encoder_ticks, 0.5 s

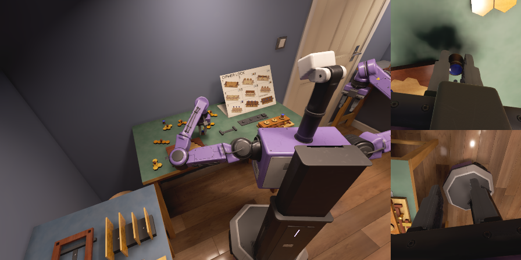R joints 159 79 59 115 43 165 16, 350 -359 191, 0 -1 -100, -77 -64 0, 40. L joints 136 105 65 126 -27 -148 88, 338 434 35, 0 0 -100, 6 -100 0, 21. Torso joints 602. Base. Camera -523 385 748, 78 9 -63, 6 -100 -7
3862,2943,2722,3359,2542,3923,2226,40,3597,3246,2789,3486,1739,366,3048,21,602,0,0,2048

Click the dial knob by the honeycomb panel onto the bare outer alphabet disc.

3862,2943,2722,3359,2542,3923,2226,40,3553,3009,2892,3487,1856,462,3207,0,602,0,0,2048
